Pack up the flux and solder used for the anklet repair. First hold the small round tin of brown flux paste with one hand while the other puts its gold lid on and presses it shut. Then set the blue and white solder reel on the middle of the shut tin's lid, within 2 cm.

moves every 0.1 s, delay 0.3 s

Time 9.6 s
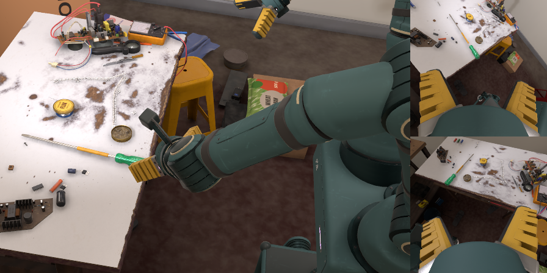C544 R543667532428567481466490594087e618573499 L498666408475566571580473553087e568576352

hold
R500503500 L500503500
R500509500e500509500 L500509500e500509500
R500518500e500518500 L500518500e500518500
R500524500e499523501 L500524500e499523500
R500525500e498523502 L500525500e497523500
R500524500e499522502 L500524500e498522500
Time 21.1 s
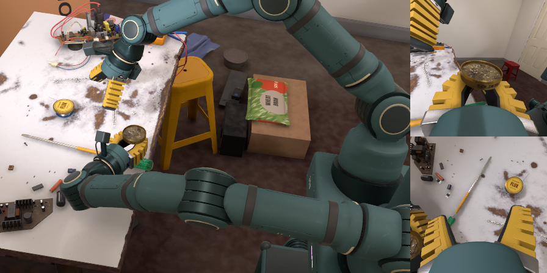C544 R454702492453586482462498592080e550619482 L480713462553500585585500447010e518670386

R478508518499518503500
R477508518499518503500
R478508519500518503500
R478514518500517503500
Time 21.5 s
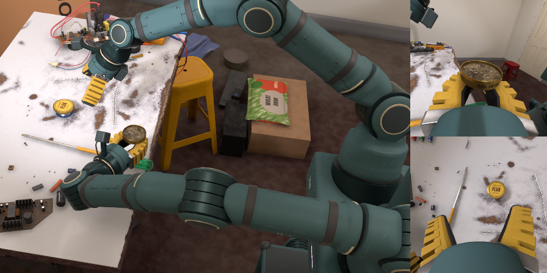C544 R444706500447585495488498599080e543627478 L480713462553500585585500447010e518670386

R478523517500515502500
R481530514500511502500
R487529507500506501500
R494520503
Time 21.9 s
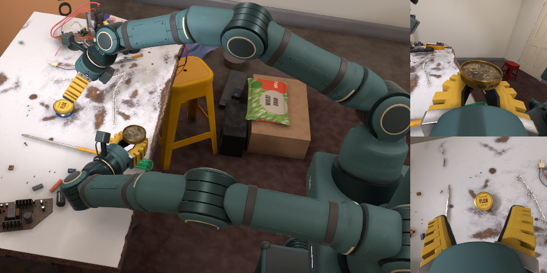C544 R434711507444583508513499599080e536639474 L480713462553500585585500447010e518670386

R498509500
hold
R500500500
hold
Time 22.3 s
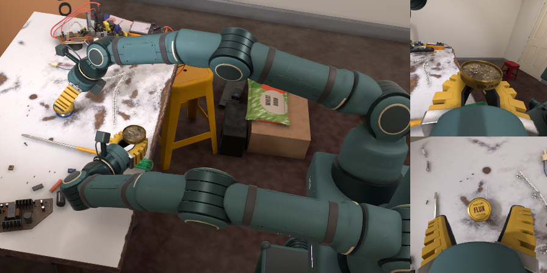C544 R429721510445582512521500598080e532655475 L480713462553500585585500447010e518670386

hold
R494510502500500501500
R488518503500500502500
R488524503500500502500
R491520502501500502500
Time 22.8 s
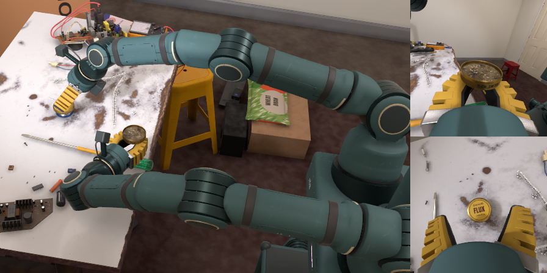C544 R429721510444582512521500598080e532655475 L480713462553500585585500447010e518670386

R495517501
R497515500500500501500
R499510501
R500503500
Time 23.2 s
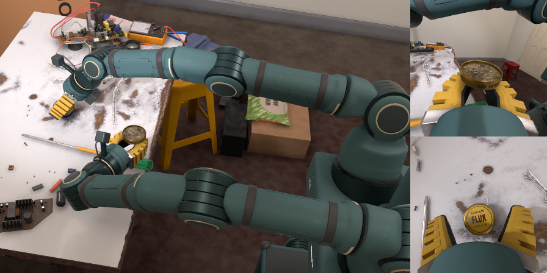C544 R425730511442581513521500598080e530669478 L480713462553500585585500447010e518670386

hold
R500500500500500500464
hold
hold
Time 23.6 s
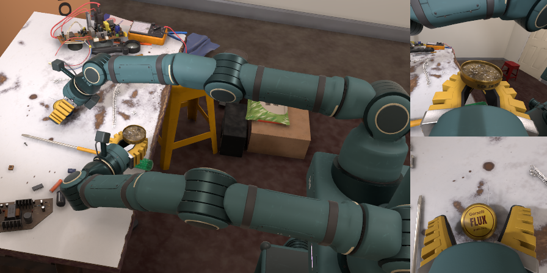C544 R424734511442580513521500598080e531674479 L480713462553500585585500447010e518670386

hold
hold
hold
R500497500
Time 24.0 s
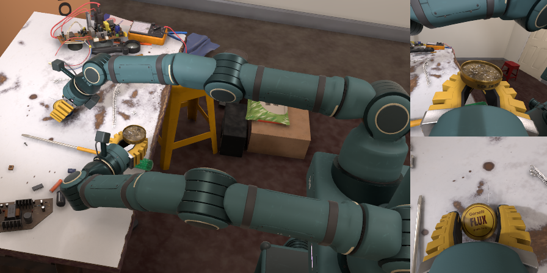C544 R424734511442580513521500598055e531674479 L480713462553500585585500447010e518670386

R500486500
R500472500
R501459499
R502453498500499500500
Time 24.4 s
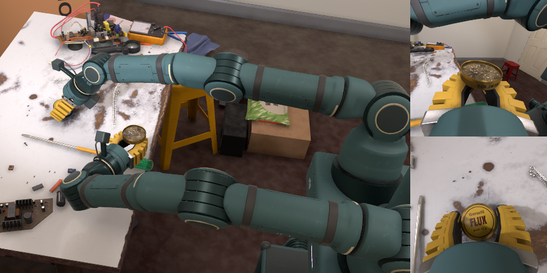C544 R424733511442580513521500598055e531674479 L480713462553500585585500447010e518670386

R506449494500496500500
R512452490500493499500
R519461483500489499500
R525471477500485499500
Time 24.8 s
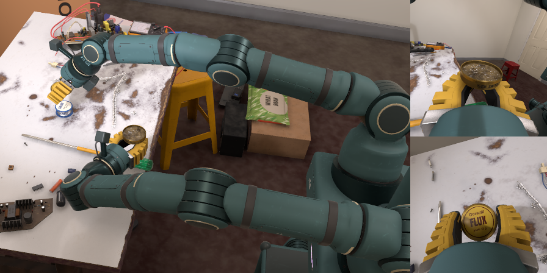C544 R425715510441580512520500598055e531660477 L480713462553500585585500447010e518670386

R529482472500482500500
R530491471500481500500
R530498471499481499500
R530499471499481499500
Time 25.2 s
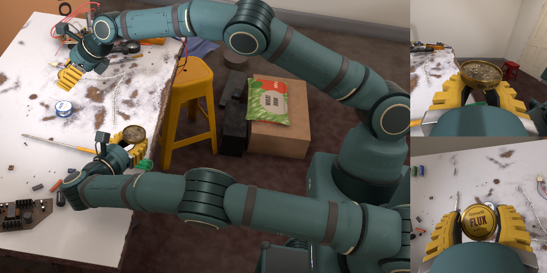C544 R434699502440580501502500600055e537637475 L480713462553500585585500447010e518670386

R530499472500482500500
R530499472500482500500
R530499472500482499500
R530500473500481499500
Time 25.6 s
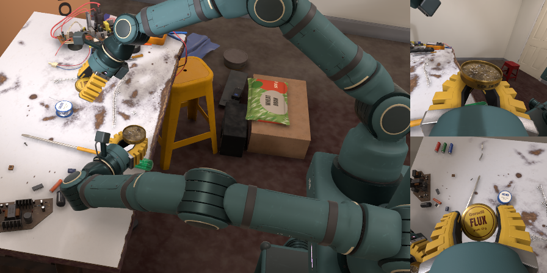C544 R447698490442580485475500597055e547621479 L480713462553500585585500447010e518670386

R530500472499481499500
R530500472499481499500
R530500473500482500500
R530500473500482500500
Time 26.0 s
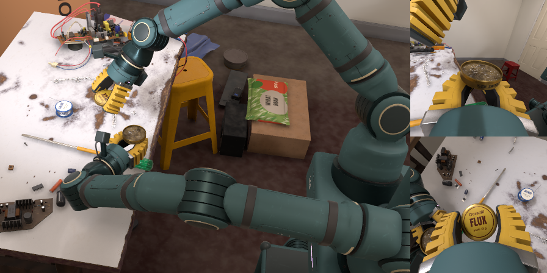C544 R461697478448580470450499586055e556613485 L480713462553500585585500447010e518670386

R527502474500483499500
R522506477500485499500
R512513483500490500500
R503517490499496500500
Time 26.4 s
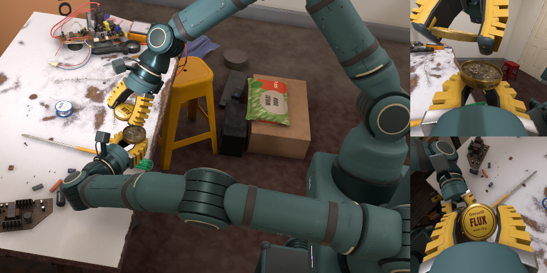C544 R474697467458580458429499570055e562608488 L480713462553500585585500447010e518670386

R499512495
R499504498
hold
hold
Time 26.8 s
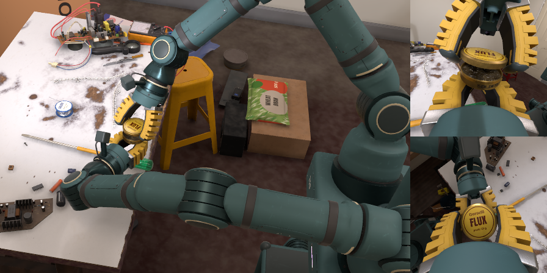C544 R478702460464580453421500561055e562609490 L480713462553500585585500447010e518670386

R499503500499500500500
R499506500498500500500
R500507500
R500506501
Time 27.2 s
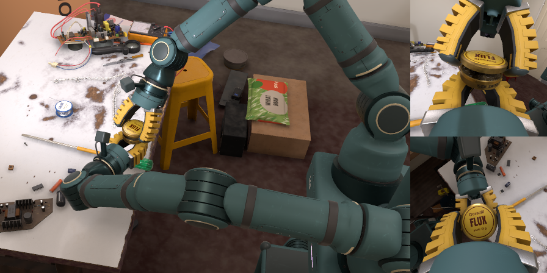C544 R478703460463580453421500561055e561610490 L480713462553500585585500447010e518670386

R500504500
R500503500
R500502500
hold
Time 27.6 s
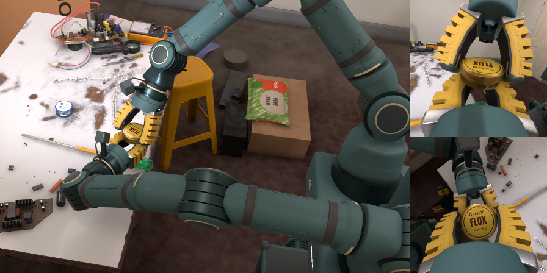C544 R478705460463579451421501561055e560611491 L480713462553500585585500447010e518670386

hold
R500501500500500499510
R500501500500500499509
R500500500500500500500
hold
R500500500
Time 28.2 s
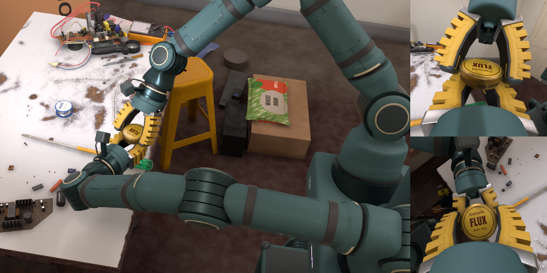C544 R478706460464579451421501561055e559612491 L480713462553500585585500447010e518670386

hold
R500494499503500498500
R499482498508499494500
R498478498510499494460
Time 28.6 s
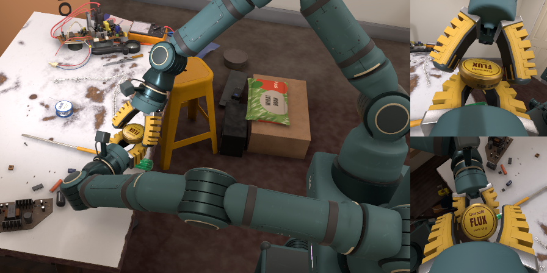C544 R478706460464579451421501561067e559612491 L480713462553500585585500447010e518670386

R499487499506500496460 L500500499
R500497501502501499465
R500501501500500500500
hold
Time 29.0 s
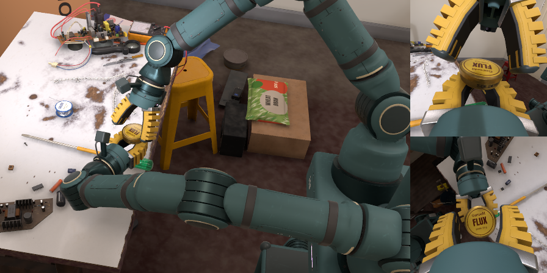C544 R478700459469585459420500560054e560608483 L480713462553500585585500447010e518670386

hold
hold
hold
R500502499
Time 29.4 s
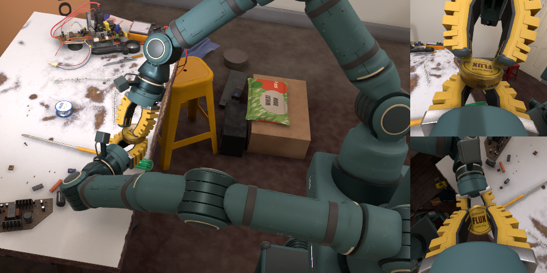C544 R478699460469586460420500561022e560607482 L480713462553500585585500447010e518670386

R500505500
R500507500
R500508500
R500509500500500500496
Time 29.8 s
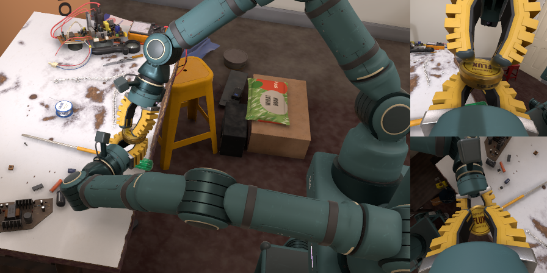C544 R478700459469586460420500561021e560607482 L480713462553500585585500447010e518670386

R500511501
R500510501
hold
R500504500
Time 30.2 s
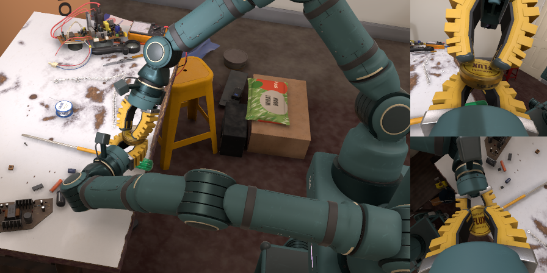C544 R478702459469586460420500561021e560608482 L480714462553500585585499447010e518671386

R500497500
R500493500501500500540
R500492500500500500540
R500494500500500500540
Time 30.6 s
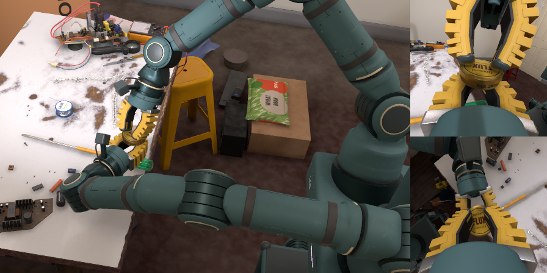C544 R478702459469586460420500561020e559608482 L480714462553500585585499447010e518671386

R500497501500500500540 L500501500
R500499500500500500540
R500500500500500500530
hold
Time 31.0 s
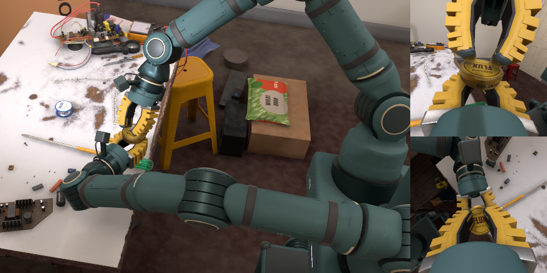C544 R478699460469586460420500561027e561607482 L480713462553500585585500447010e518670386

hold
hold
hold
hold
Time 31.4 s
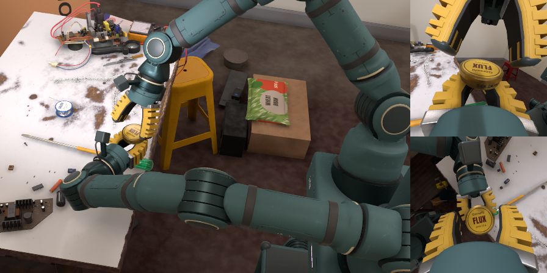C544 R478699460469586460420500561062e561607482 L480713462553500585585500447010e518670386

R501507501503500498500
R502514502505501496500
R501515500504501497500
R500511500
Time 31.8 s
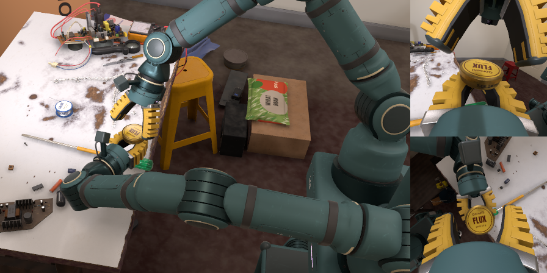C544 R478699460470587460420500561069e561607482 L480713462553500585585500447010e518670386

R501506500
hold
R500500500
R500500500500500500477
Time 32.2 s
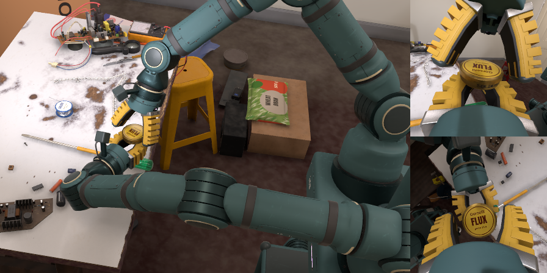C544 R478705460472589465421500561069e558608479 L480713462553500585585500447010e518670386

hold
hold
hold
hold
hold
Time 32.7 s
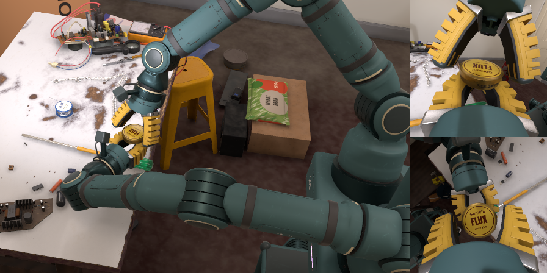C544 R478705460472589465421500561068e558609479 L480713462553500585585500447010e518670386

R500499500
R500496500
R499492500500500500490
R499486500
